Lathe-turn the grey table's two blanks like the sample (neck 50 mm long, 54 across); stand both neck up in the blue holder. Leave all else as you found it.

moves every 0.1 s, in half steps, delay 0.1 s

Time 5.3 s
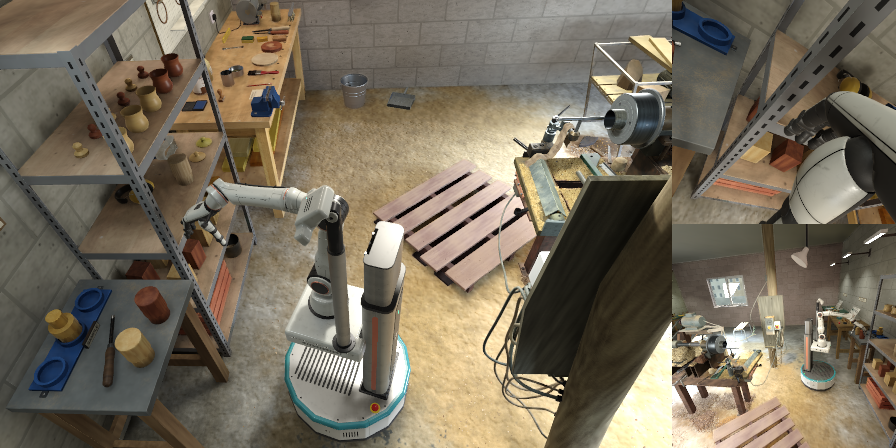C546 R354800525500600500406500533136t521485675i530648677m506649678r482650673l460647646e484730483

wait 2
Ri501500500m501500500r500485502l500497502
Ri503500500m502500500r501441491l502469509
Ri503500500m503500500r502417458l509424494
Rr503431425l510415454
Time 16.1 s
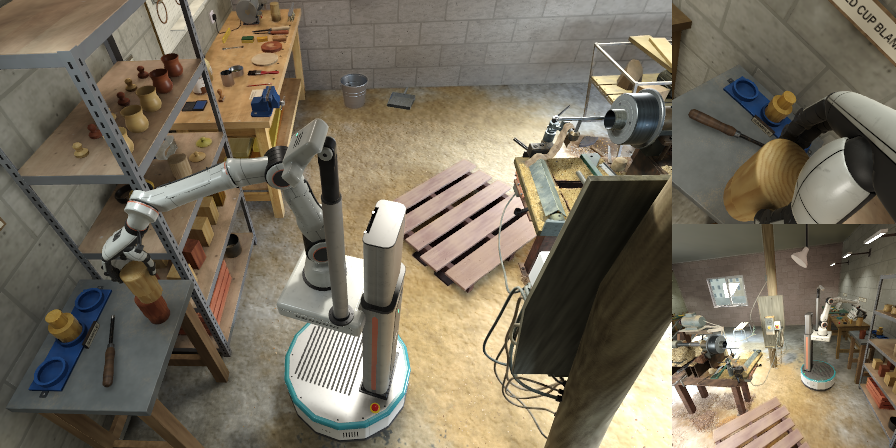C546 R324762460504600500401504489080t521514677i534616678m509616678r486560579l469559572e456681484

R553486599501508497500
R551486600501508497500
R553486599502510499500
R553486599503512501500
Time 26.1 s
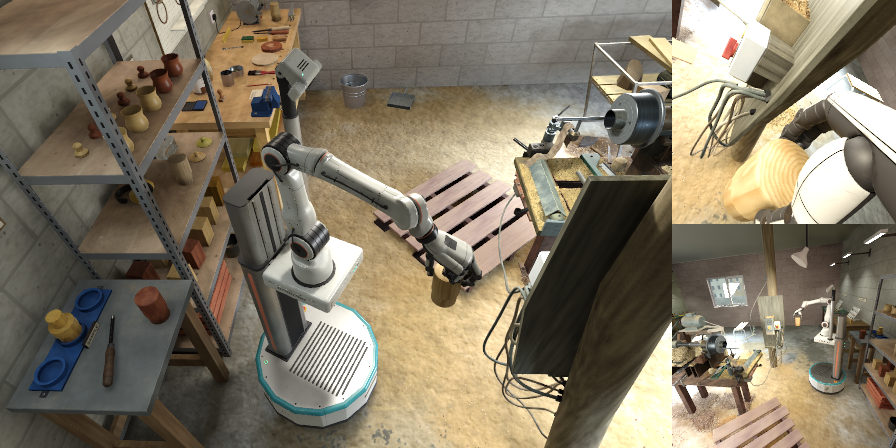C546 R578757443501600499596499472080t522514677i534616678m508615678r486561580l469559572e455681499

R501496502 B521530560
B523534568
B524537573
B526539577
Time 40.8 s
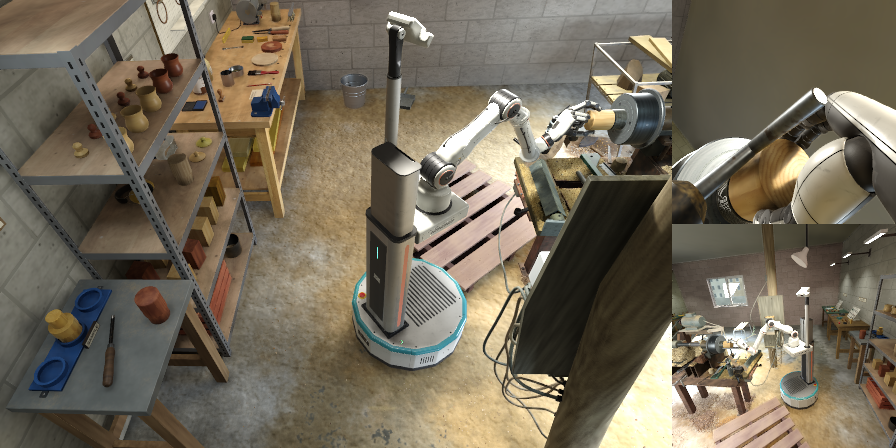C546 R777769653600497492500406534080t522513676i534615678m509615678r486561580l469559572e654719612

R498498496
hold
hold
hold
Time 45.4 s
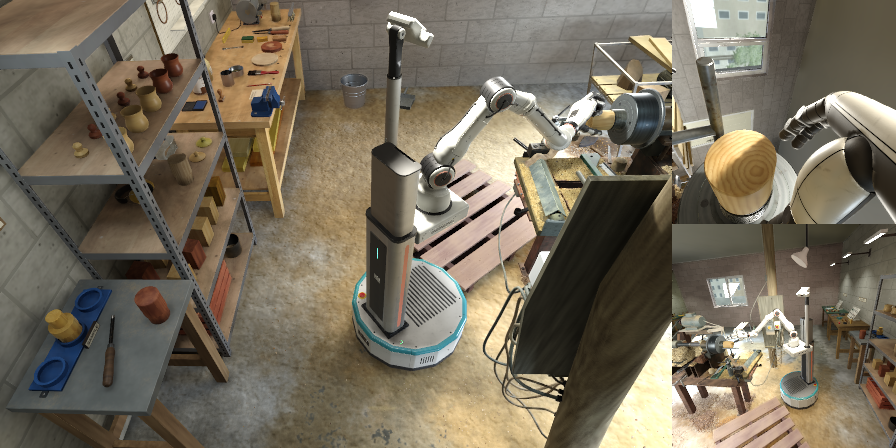C546 R775759645592535520507436576118t522497676i534636678m509636678r486557594l470556585e635693588

R512484492476482519500
R521494498476486519500
R532500506475488522500
R542506512474490520500
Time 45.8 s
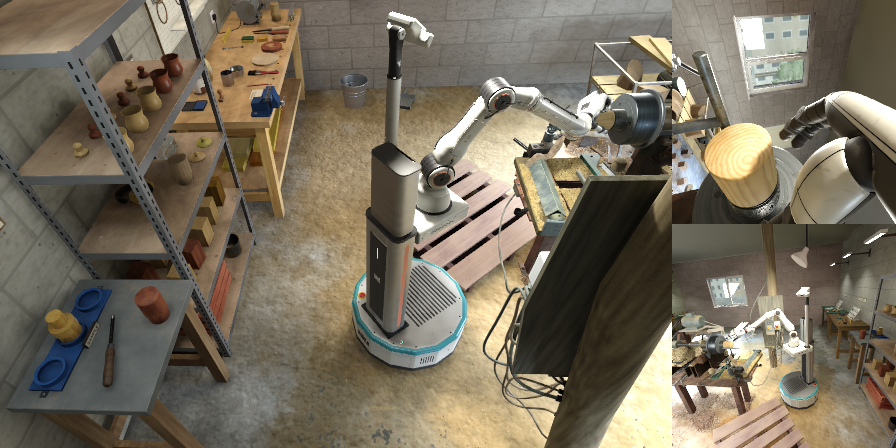C546 R779758644582552522506453588118t522497676i534636678m509636678r486557594l470556585e633692585

R548512516476490519500
R554518522478492518500
R557520525478492518500
R554520526480494517500
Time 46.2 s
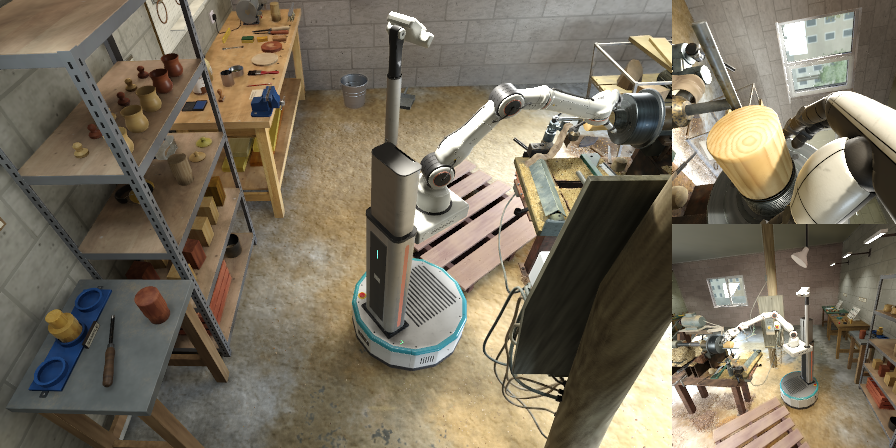C546 R792764648571569515506473596118t522497676i534636678m509636678r486557594l470556585e648703588

R545518522482496514500
R528512515488496508500
R509504509
R497498504
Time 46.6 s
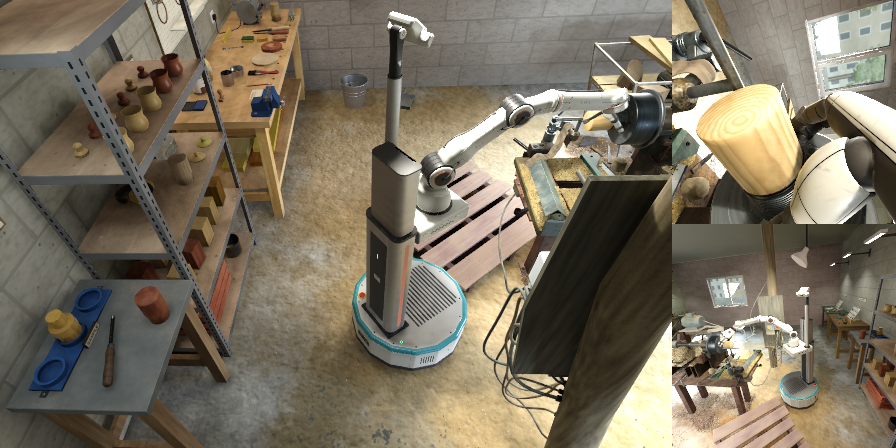C546 R799767650565576510505483598118t522497676i534636678m509636678r486557594l470556585e658714591

hold
hold
hold
hold
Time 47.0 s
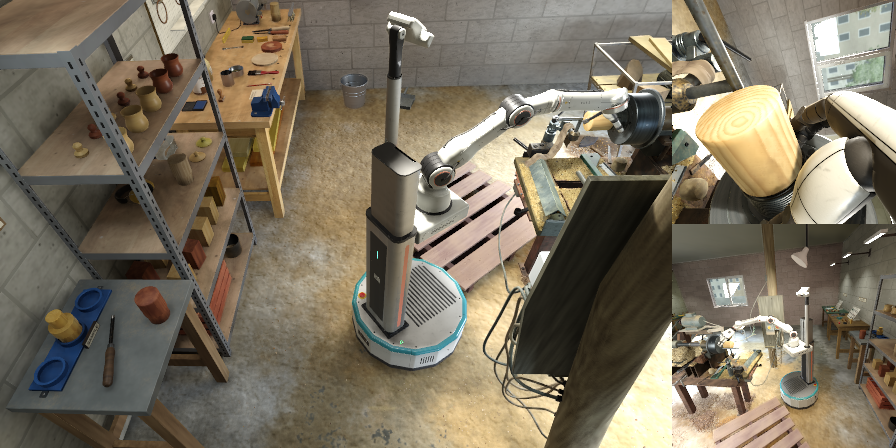C546 R798767651565575510505482598118t522497676i534636678m509636678r486557594l470556585e657713591

R498500501
hold
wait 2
R494498501t500504500i500497499m500497499
Rt500506500i500496499m500496499
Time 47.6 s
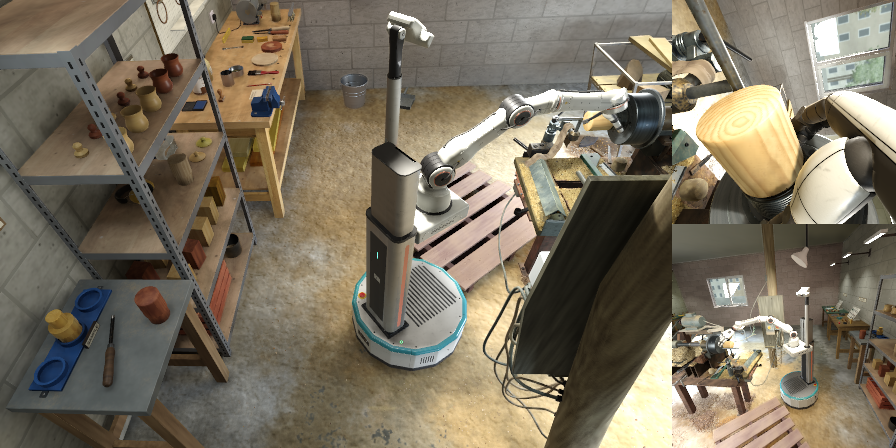C546 R798767651565575510505482598118t522497676i534636678m509636678r486557594l470556585e657713591

R494498501t500506500i500495500m500495500
Rt500506500i500493500m500495500
Rt499506500i500493500m500495500
Rt499505500i500494500m500495500
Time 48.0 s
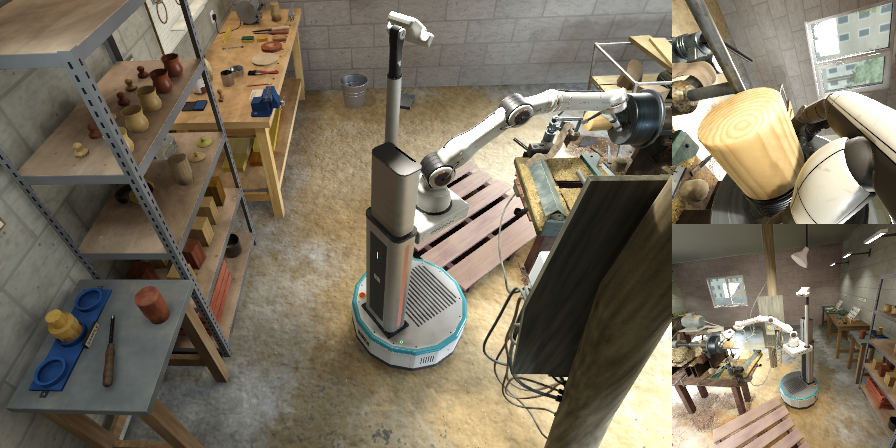C546 R798767651565575510505482598105t522504676i534630678m509631678r486557594l470556585e657713591

Rt500505500i500493500m500495500
Rt500505500i500493500m500495500
Rt500505500i500499500m500495500
Rt500505500m500495500
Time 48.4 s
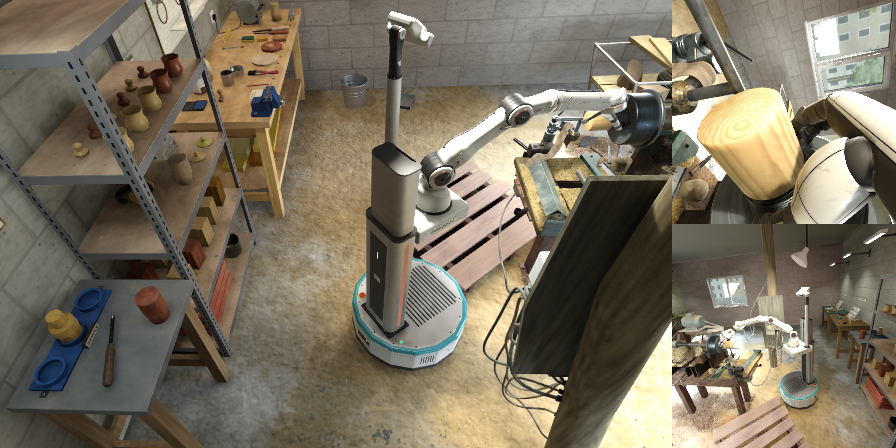C546 R798767651565575510505482598092t521510676i534622678m509624678r486557594l470556585e657713591

Rt500499500m500495500
R497496499502500499500t500505500i499495500m500498500
R498498496515500499500t501516499i499489500m500493499r500500496l500500497
R498500492529500499500t501528498i499485500m500488498l501500496
